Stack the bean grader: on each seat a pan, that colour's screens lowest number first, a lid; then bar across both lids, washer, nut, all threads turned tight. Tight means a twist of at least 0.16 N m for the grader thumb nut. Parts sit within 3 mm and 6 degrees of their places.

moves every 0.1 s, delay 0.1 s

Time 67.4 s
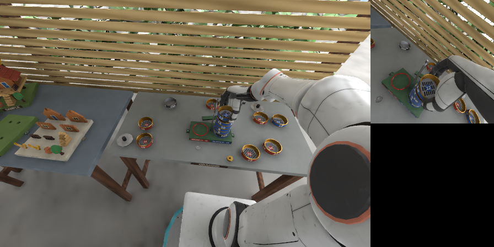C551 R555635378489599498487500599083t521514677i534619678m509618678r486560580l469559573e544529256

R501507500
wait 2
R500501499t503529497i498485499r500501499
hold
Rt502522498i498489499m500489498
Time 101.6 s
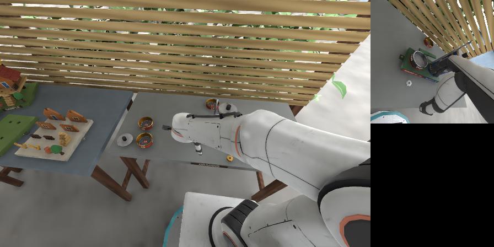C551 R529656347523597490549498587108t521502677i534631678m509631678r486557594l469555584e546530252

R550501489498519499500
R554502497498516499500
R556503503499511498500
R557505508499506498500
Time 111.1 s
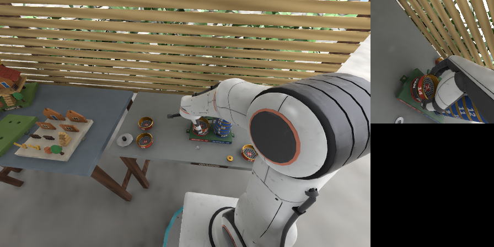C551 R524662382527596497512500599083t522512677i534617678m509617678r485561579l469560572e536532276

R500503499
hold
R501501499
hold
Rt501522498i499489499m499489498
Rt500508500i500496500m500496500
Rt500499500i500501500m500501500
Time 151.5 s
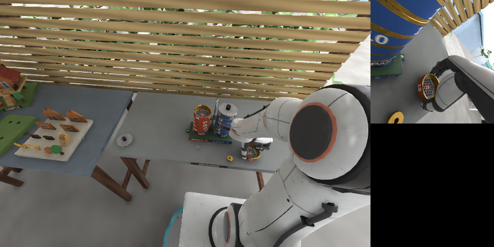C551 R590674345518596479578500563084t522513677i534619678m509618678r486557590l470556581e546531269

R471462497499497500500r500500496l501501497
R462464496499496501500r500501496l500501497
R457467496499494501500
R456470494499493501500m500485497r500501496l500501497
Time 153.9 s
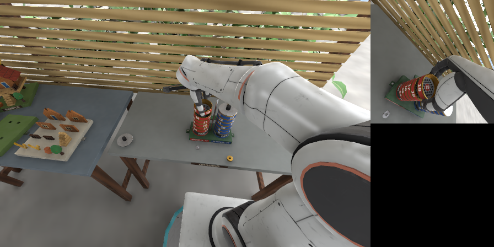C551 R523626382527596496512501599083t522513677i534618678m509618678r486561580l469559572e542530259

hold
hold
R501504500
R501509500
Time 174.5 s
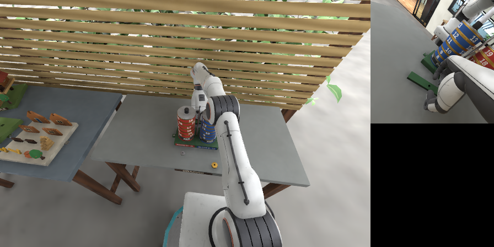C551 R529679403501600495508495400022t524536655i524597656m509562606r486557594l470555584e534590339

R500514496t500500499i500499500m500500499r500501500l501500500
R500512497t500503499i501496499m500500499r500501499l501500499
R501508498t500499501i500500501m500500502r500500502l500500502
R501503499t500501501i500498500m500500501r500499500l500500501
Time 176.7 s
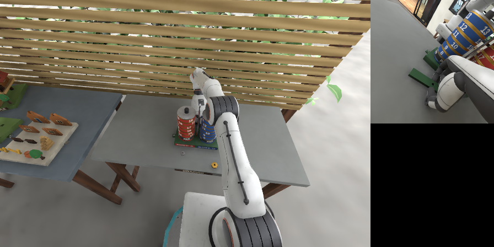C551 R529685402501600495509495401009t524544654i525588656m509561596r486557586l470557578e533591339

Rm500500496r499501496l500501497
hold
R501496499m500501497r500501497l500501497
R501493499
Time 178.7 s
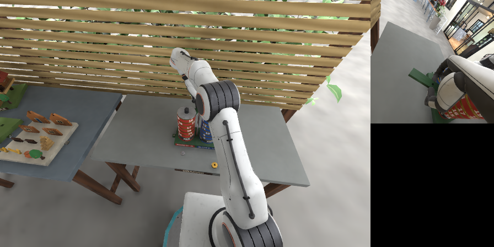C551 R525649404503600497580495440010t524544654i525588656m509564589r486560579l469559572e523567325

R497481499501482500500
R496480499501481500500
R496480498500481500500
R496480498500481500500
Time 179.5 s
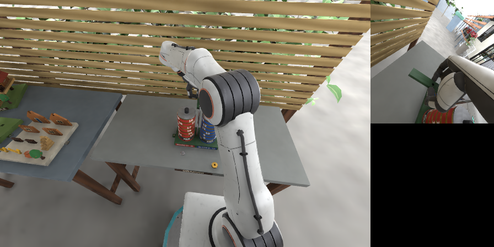C551 R522634403504600499600496494010t524544654i525588656m509564589r486560579l469559572e523550308

R499482492501482500500
R500482491501482500500
R500482489500481500500
R500483488500481500500
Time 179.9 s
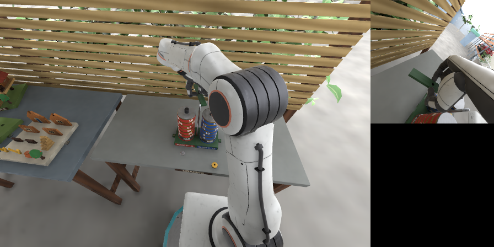C551 R521626400505600501597495522010t524544654i525588656m509564589r486560579l469559572e526541296

R501483488501482500500
R501483487501482500500
R501483486500482501500
R502483486500482501500
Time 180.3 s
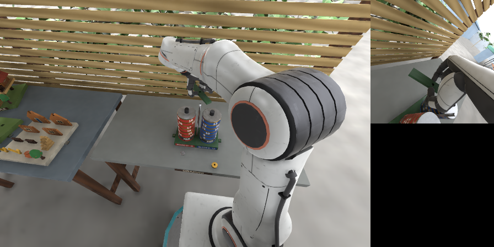C551 R520620396505600502587495549010t524544654i525588656m509564589r486560579l469559572e532535282

R502484486500482500500
R502484485501481500500
R501485485501481500500
R502485484500482500500
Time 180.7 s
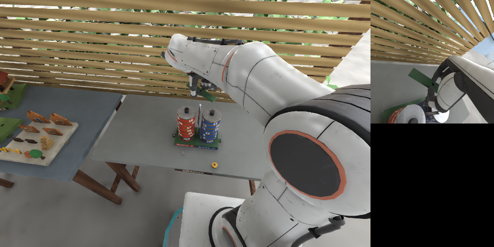C551 R521613390504600503569495572010t524544654i525588656m509564589r486560579l469559572e538531268

R502485484500482500500
R503486484500482501500
R503487484500482501500
R502488483500481501500
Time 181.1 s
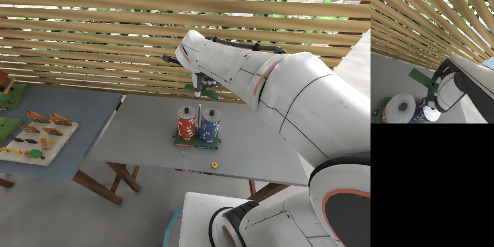C551 R521608383503600504546495588010t524544654i525588656m509564589r486560579l469559572e544529254

R502491482500482500500
R503494483500483500500
R503500486500485501500
R502506489500489501500
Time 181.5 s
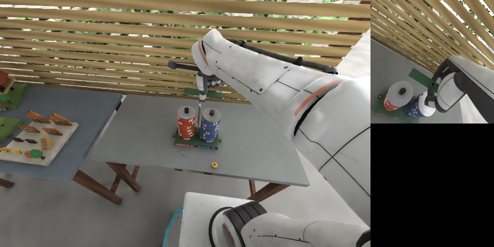C551 R522605376502600505521495598010t524544654i525588656m509564589r486560579l469559572e548531242

R501511493500494501500
R501511497
R501507499
R501501499500500500500
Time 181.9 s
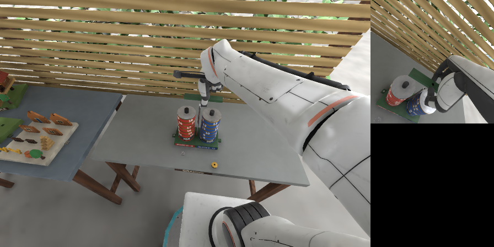C551 R522609374501600505513495599010t524544654i525588656m509564589r486560579l469559572e548531238

hold
hold
R500499500
hold
hold
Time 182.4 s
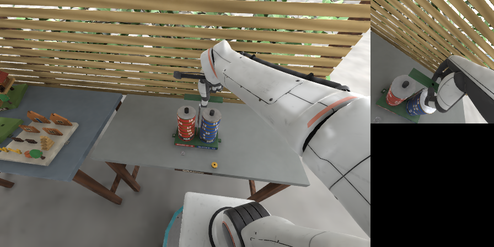C551 R522609374501600505513495599010t524544654i525588656m509564589r486560579l469559572e548531238

hold
hold
R497502497
R493504494
R492506492
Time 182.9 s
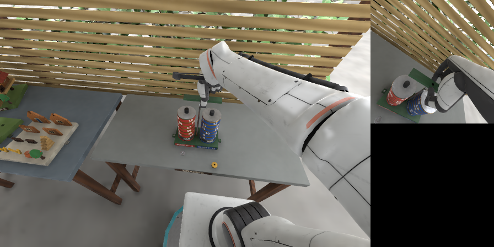C551 R521610373501600505513495599010t524544654i525588656m509564589r486560579l469559572e548531238

R494506493
R497506496
R500505500
R502504501
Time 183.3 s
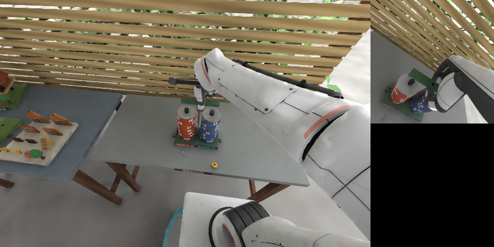C551 R518613371501600505513495599010t524544654i525588656m509564589r486560579l469559572e549532237

R503503501
R502503500
R500503499
hold
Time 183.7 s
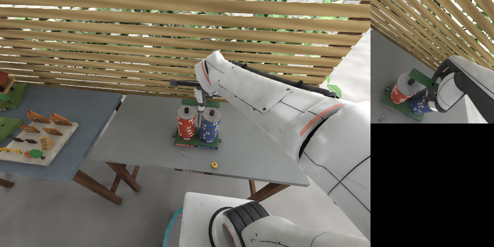C551 R519615372501600505513495599010t524544654i525588656m509564589r486560579l469559572e549531238

hold
hold
R501504500
R501510500
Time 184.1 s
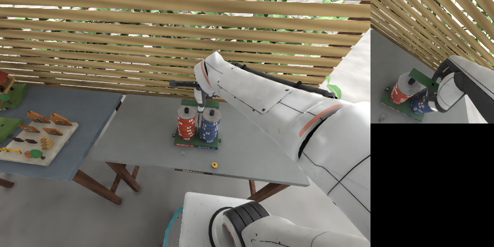C551 R519615372501600505513495599010t524544654i525588656m509564589r486560579l469559572e549531238

R501515500
R501516499
R501513499
R501508500
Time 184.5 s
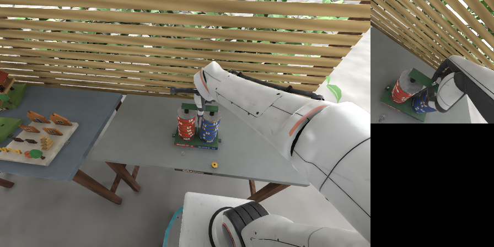C551 R519622371501600504513495599010t524544654i525588656m509564589r486560579l469559572e548531239

R500504500
hold
R501499499
hold
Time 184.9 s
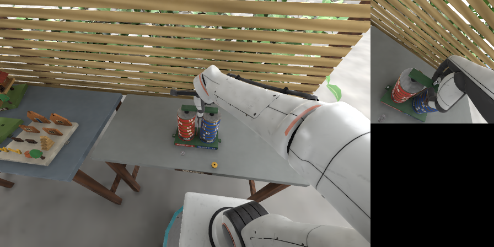C551 R519624372501600505513495599010t524544654i525588656m509564589r486560579l469559572e548531240

hold
R500500500
R500501500
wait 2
Rt500504499i501496499
R501500499t500500501i500499500
Rt500499500i500501500
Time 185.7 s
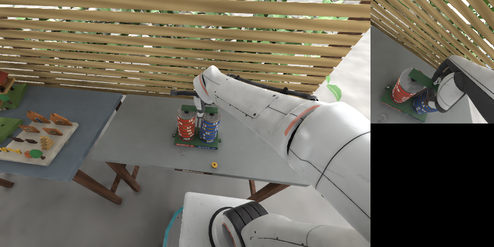C551 R519624372501600505513495599011t524544654i525588656m509564589r486560579l469559572e548531240

Rt500498500i500501500
Rt500498499i500502499
Rt500497500i500502500
Rt500493500i499509499m500499506r500500504l501498504
R501495500t500496500i499505500m500498507l501498505
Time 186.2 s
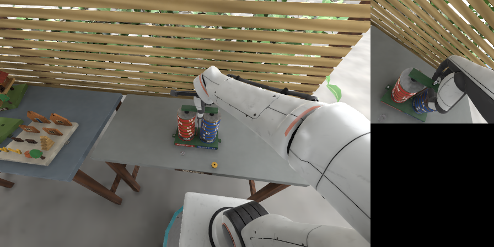C551 R519624371501600505513495599016t524540654i525591656m509564589r486560579l469559572e548531240

R501488500t500498500i499504500m500499508r500499504l500498504
R498479499m500500508r500498507l501498507
R495471497500501500500t500500501m500500508r500499506
R487471493500504500500m500500506r499500505l501499506
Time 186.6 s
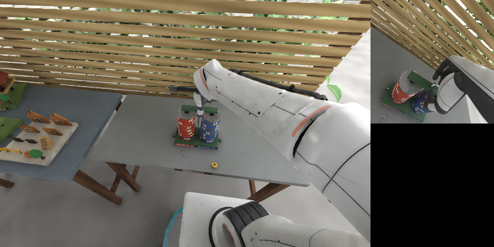C551 R518618371501600505513495599021t524537654i524596656m509562600r486558587l470556580e549531239

R476478487499508500500m500500504r500500503
R471491481499511500500r500500503l500500502
R475504477499514500500
R481516473498516501500r500499502
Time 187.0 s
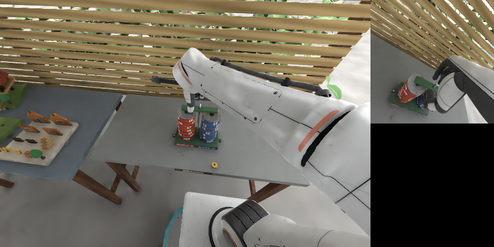C551 R508611365501600505526495596021t524537655i524597656m509562605r486558592l470555584e552532238

R484523471498517501500
R488527472498518500500
R492530473498518500500
R496534476498519501500
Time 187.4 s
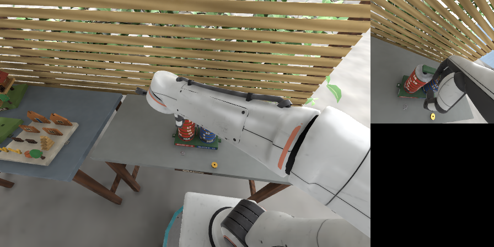C551 R502620353502600504551496586021t524537655i524597656m509562605r486557593l470556584e554531243

R499535481498519501500
R500539485497519501500
R500543488498519501500
R499547493498519500500
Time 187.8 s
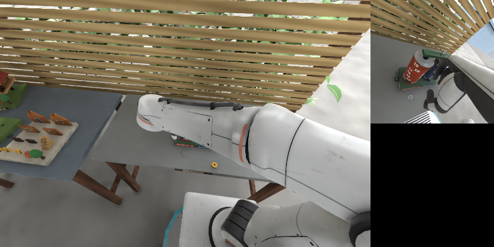C551 R501636345501600502573498568021t524537655i524597656m509562605r486557593l470556584e549530251

R497552496498519500500
R495553500499518501500
R495554502499518501500
R496550503500516501500
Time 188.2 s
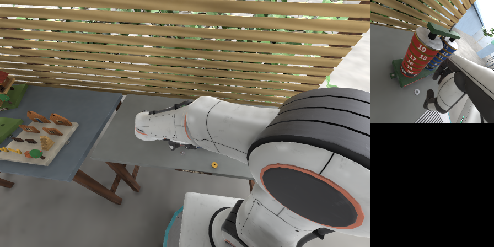C551 R499659344501600500590499544021t524537655i524597656m509562605r486557593l470556584e533531266

R496544503500514501500
R497533502500511501500
R499521501500507501500
R500510501500503501500
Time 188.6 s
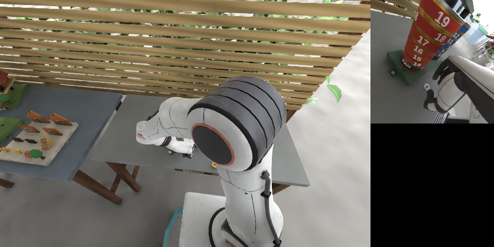C551 R498677345501600500597499525021t524537655i524597656m509562605r486557593l470556584e518537281

R500503500
hold
R501499499
hold
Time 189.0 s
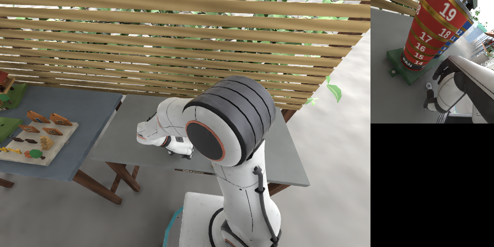C551 R497679345501600500597500523021t524537655i524597656m509562605r486557593l470556584e516539283

R502501500t500504500i500496501
R502505501t500503499i500498500
R503509502t500502500
R503511502t500500499i500498499
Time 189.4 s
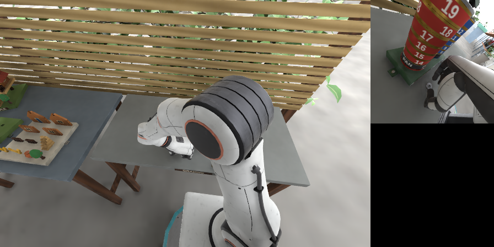C551 R498681346500600500597500523017t524539654i524594656m509562605r486557593l470556584e516539284

R502510501t500503499i501495499m500500497r500500498l501500498
R501507500t500499500i500500501m500500501r500500501l501500500
R501504500t500502499i500497499m500500499r500500499
Rt500500501i500501501m500500502r500500501
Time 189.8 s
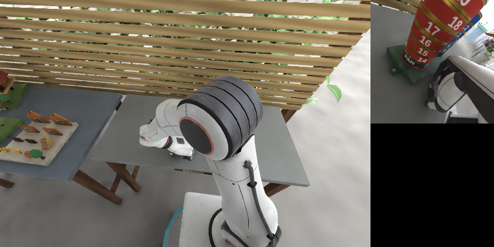C551 R498685346500600500597500523015t524540654i525592656m509562604r486557593l470555584e514541286

Rl500500501
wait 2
Rt500505500i500496501
R500500500
Ri500495500
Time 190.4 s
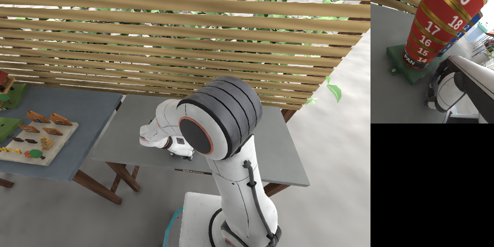C551 R498685346501600500597499523012t524543655i525590657m509562605r486557594l470555585e513541286

Rt500502500i500495500
Rt500502500i500495500
Rt500502500i500495500
Rt500500499i500499499
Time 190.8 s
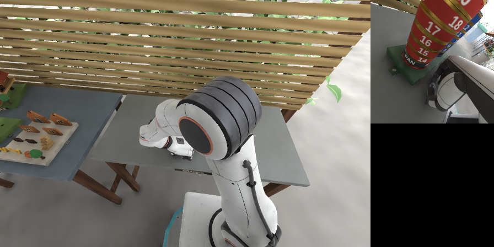C551 R498685346501600500597499523007t524546655i525585657m509562605r486557594l470555585e513541286

R501500499t501502498i501498499m500500497r500500498l500500498
Rm500499495r500500496l501500496
Rt501505498i501496499r500500496
Rm500500495r500500496l501501496
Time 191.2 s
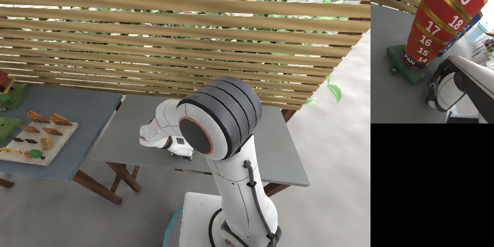C551 R498685346500600500597500523006t524545654i526585656m509561602r486557591l470555582e513541286

Rt500506498i500495498m500500495r500500496l501501496
Rt500507498i500494498r500500496
Rt501508497m500500496r500501496l500501497
Rm500500496r499501496l500501497
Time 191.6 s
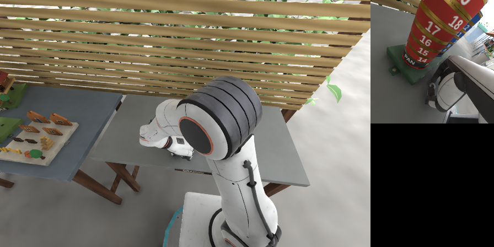C551 R498685346500600500597500523006t524545655i525585656m509561596r486557586l470557578e513541286

R500498500
R501496500i501493497m500501496r499501497l500501497
R501492499
R501489499
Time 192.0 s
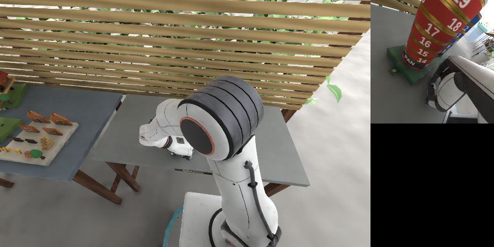C551 R498684346500600500597500523006t524546655i525585657m509562591r486558582l469558574e514540286

R501480499500498501500m500502498r500502498l500501499
R503467498500496500500
R505455496500492500500
R506450496500488500500
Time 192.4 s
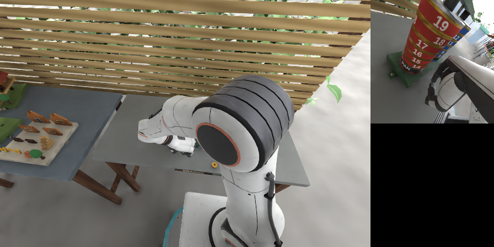C551 R499672346500600500596500528007t524546655i525585657m509564589r486560580l469559573e519537280

R507449497500485500500r500502499
R507451499500483499500
R507452500500482499500
R506454503500482499500
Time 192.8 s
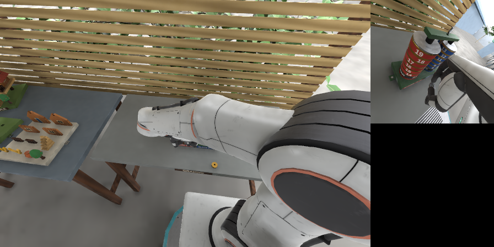C551 R501651345500600500587500550007t524546655i525585657m509564589r486561579l469559573e535530264

R507456505500483499500
R506458507500483500500
R506459508501482500500
R506461510501482500500
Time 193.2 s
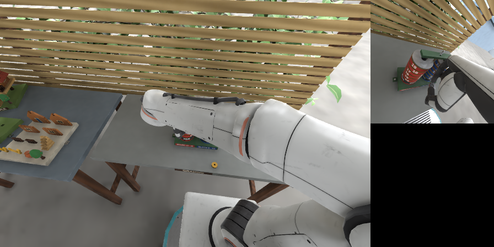C551 R503632348500600499571501571007t524546655i525585657m509564589r486562579l469559572e548530251

R508462513500482500500
R510465515500483500500
R512469517501484500500
R515473520501485500500
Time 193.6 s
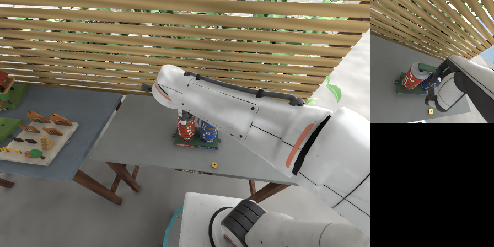C551 R507616353500600499549501587007t524546655i525585657m509564589r486562579l469559572e554531241

R517477522501486500500
R518480523501487500500
R519484522501487500500
R519489522502488500500
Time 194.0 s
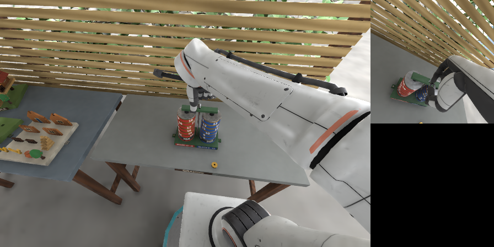C551 R514607363500600499529501596007t524546655i525585657m509564589r486562579l469559572e553532237

R518496520502489500500
R515504517501491500500
R511510512501494500500
R505512506
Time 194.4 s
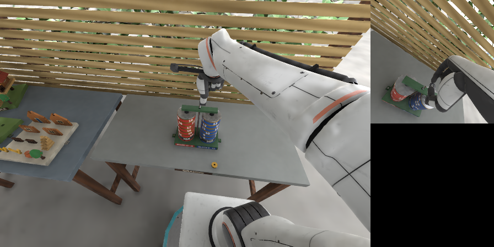C551 R521606372500600499514501599007t524546655i525585657m509564589r486562579l469559572e548531238

R502510501
hold
R500501499500500500500
hold
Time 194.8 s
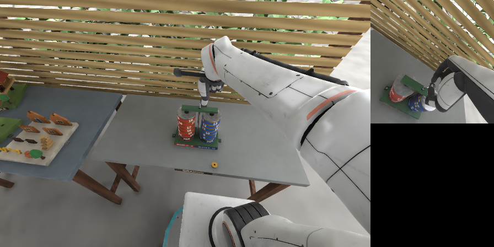C551 R521609373500600500512500599007t524546655i525585657m509564589r486562579l469559572e547531239

hold
R496502498
R492505497
R491508497
R493509498
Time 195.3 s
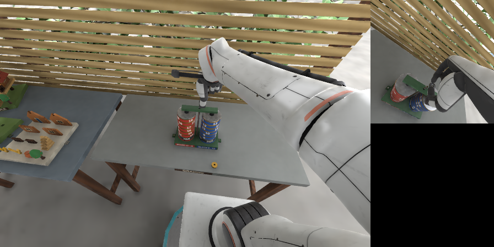C551 R519610372500600500512500599007t524546655i525585657m509564589r486562579l469559572e548531239

R496507499
R500504500
R502503501
R503503501
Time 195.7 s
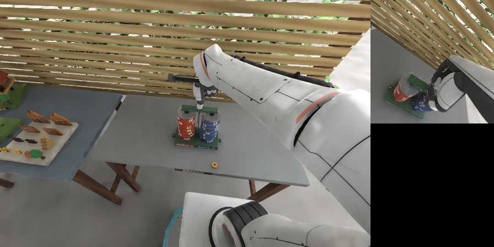C551 R517614372500600500512500599007t524546655i525585657m509564589r486562579l469559572e548531240

R502504500
R501503499
R500502499
hold
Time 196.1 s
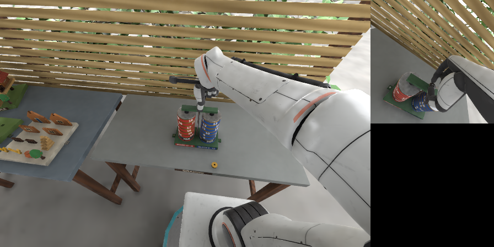C551 R518615372500600500513500599007t524546655i525585657m509564589r486562579l469559572e548531241

hold
hold
R501506499
R501512499
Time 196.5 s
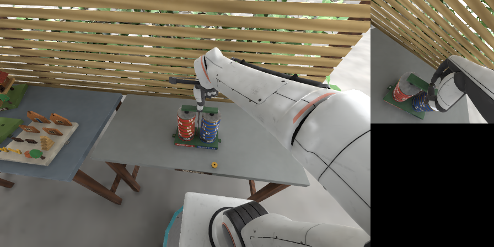C551 R518616372500600500512500599007t524546655i525585657m509564589r486562579l469559572e548531241

R501513500
R500509500
R500505499
hold
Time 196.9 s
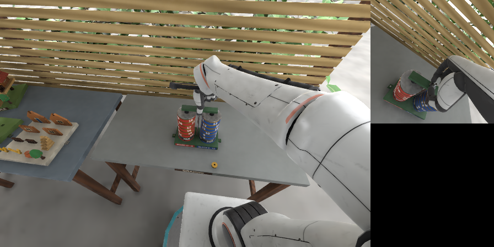C551 R518621372500600500512500599007t524546655i525585657m509564589r486562579l469559572e547531242

hold
Rt501504499i501496498
R501500500t499500500i500499500
Rt500499500i500501500
R501499499t500498500i500502500
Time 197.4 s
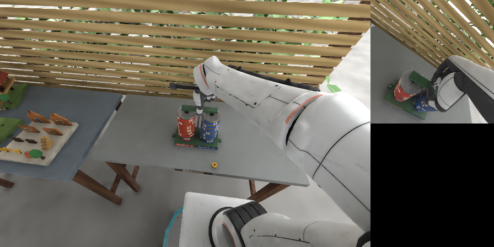C551 R518621372500600500512500599008t525545655i525585657m509564589r486562579l469559572e547531242

Rt500497500i499503500
Rt500496500i499504500
Rt500492500i499509500m500498507r500497506l501497504
R500496500t499489500i498512500m500497510r500498505l501496505
